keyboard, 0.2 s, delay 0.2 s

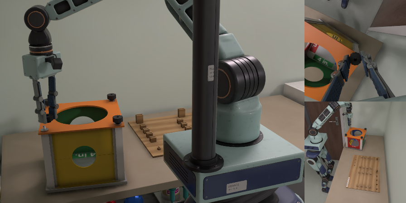R -320 426 1116, -1 100 -1, -52 -2 -85, 30. Base. Camera 696, -1 33 94, 100 2 0

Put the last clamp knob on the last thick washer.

> a12 f7 w9 q1 x30
